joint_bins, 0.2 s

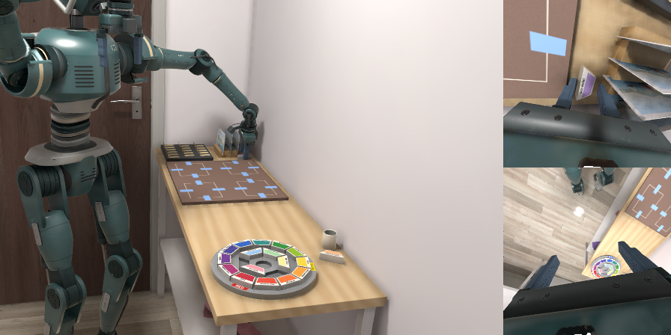R joints 138 33 -98 106 -47 97 -107, 336 -105 503, 0 0 -100, 0 100 0, 110. L joints 63 84 -114 58 -79 52 -155, 209 726 34, -22 18 -96, -73 62 28, 40. Torso joints 487. Base. Camera 1383 -1068 683, -50 80 -32, 83 55 7

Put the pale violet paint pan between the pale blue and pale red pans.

128 128 128 128 128 128 128 255 125 125 127 125 132 125 127 92 128 128 128 128
